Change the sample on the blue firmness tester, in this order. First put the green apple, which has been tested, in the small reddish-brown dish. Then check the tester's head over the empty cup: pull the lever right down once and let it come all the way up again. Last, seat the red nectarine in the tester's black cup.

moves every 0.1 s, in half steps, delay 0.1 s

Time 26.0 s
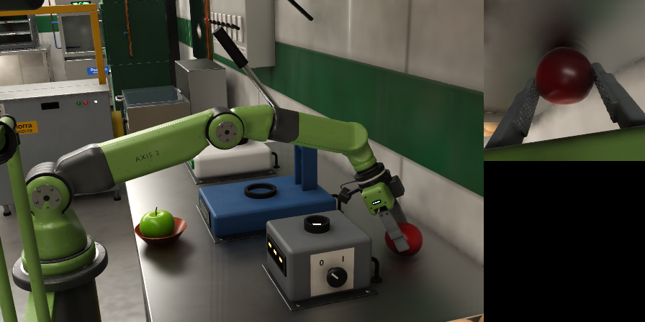C518 R580626496545588485535499594070

hold
R500500500500500500496
hold
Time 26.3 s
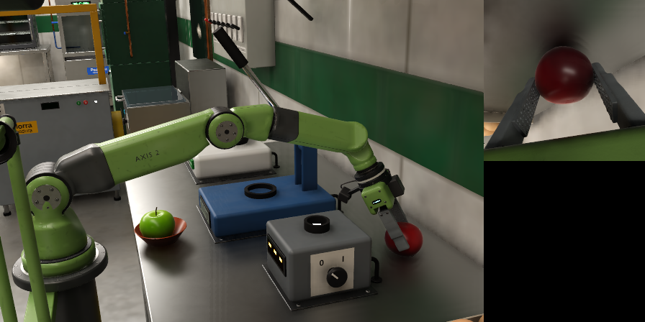C518 R580626496545588485535499594070

hold
hold
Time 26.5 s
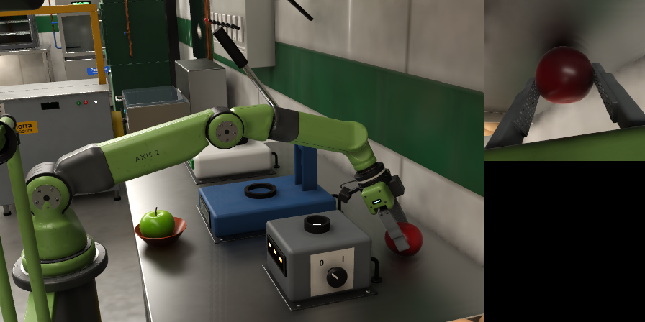C518 R580626496545588485535499594069

hold
hold
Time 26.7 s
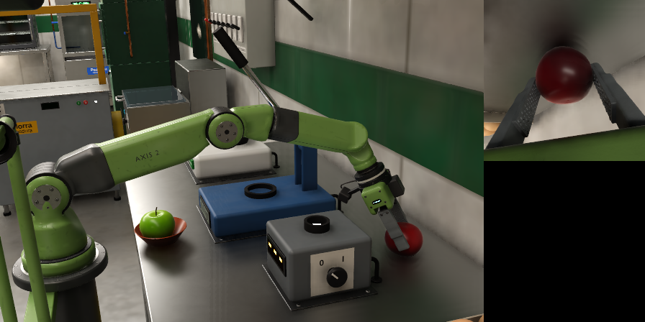C518 R580626496545588485535499594068

R498474501498500501500
R498446501
R495414504499498502500
